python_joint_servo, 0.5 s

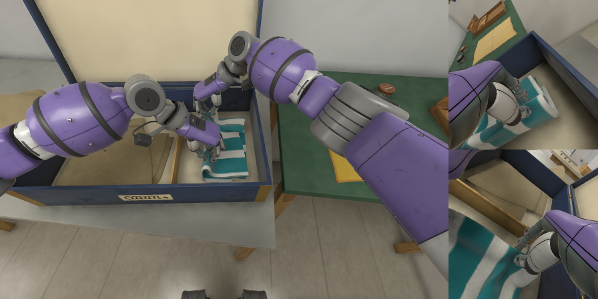R joints 98 6 -67 45 93 -70 -62, 600 50 85, 0 0 -100, -2 100 0, 1, tips 19 41 123, 26 58 126, 3 56 125, -12 51 122. L joints 84 42 -68 107 86 -63 -35, 441 46 85, 0 0 -100, -1 100 0, 3, tips 16 -41 123, 22 -59 126, 3 -59 125, -13 -53 122. Torso joints 399. Base. Head 0 55. Camera 169 0 508, 57 0 -82, 0 -100 0
right.servo_j([1.703, 0.104, -1.168, 0.786, 1.624, -1.215, -1.087])
right.gripper.move(0.001)
right.move_thumb(0.019, 0.041, 0.123)
right.move_index(0.026, 0.058, 0.126)
right.move_middle(0.003, 0.056, 0.125)
right.move_ring(-0.012, 0.051, 0.122)
left.servo_j([1.471, 0.741, -1.191, 1.867, 1.495, -1.099, -0.603])
left.gripper.move(0.003)
left.move_thumb(0.016, -0.041, 0.123)
left.move_index(0.022, -0.059, 0.126)
left.move_middle(0.003, -0.059, 0.125)
left.move_ring(-0.013, -0.053, 0.122)
torso.move(0.399)
base.move(0.000, 0.000, 0.000)
head.move(0.001, 0.960)

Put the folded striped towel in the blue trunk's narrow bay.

right.servo_j([1.687, -0.006, -1.166, 0.632, 1.608, -1.174, -1.153])
right.gripper.move(0.000)
right.move_thumb(0.020, 0.070, 0.108)
right.move_index(0.020, 0.038, 0.117)
right.move_middle(0.004, 0.047, 0.120)
left.servo_j([1.413, 0.795, -1.186, 1.839, 1.515, -1.064, -0.705])
left.gripper.move(0.000)
left.move_thumb(0.019, -0.069, 0.109)
left.move_index(0.020, -0.038, 0.117)
left.move_middle(0.004, -0.048, 0.120)
left.move_ring(-0.013, -0.052, 0.122)
